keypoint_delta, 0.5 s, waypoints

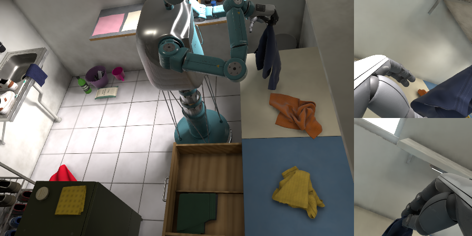R 235 846 1076, 33 92 21, 92 -26 -28, 0, tips 13 39 124, 22 48 125, 3 48 125. L 221 1073 1309, -22 16 -96, -97 -2 22, 79, tips 15 -1 125, 21 -94 126, 4 -95 125. Base. Camera 2121, -19 79 58, 97 24 0

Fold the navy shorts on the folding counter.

R505500519502504464502503464t507540476i495472483m502486492 L505509494501496501492496500t500503499i500500499m500501500 B500500500
